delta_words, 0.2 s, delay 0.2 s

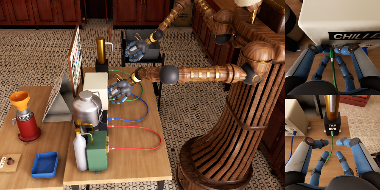R -66 1027 1906, -76 64 -7, 39 54 74, 44, tips 0 -32 179, 32 0 179, 0 32 179, -32 0 179. L -170 1145 1506, -70 71 -5, -55 -50 67, 32, tips 0 23 177, 23 -1 177, -1 -29 179, -29 0 179. Base. Camera 1216, 2 59 80, 100 -4 0

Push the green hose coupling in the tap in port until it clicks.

R left 1 down 1 close 1t500500500i500500500m500500500r499500500 L right 12 down 5 near 1 ccw 1 tipleft 1 open 7t500507504i507502504m501503500r503499500 B500500500
